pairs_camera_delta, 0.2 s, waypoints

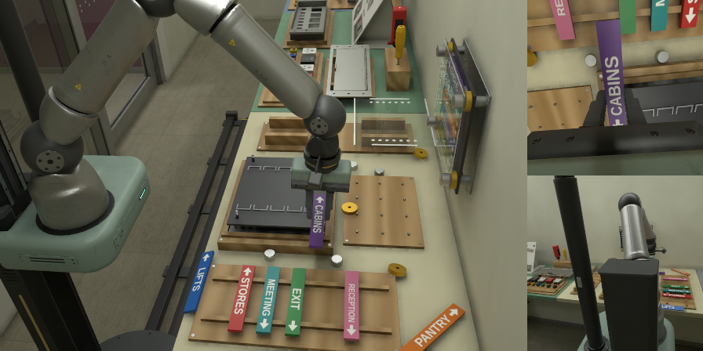R 112 76 1055, 2 81 59, -99 -7 12, 25. Base. Camera 786, -7 -81 -59

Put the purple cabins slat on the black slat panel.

position x=+1 y=-34 z=+39 rotation rx=+0.0 ry=-0.4 rz=+0.6 grip=-24 | base forward=+0 left=+0 turn_left=+0.0
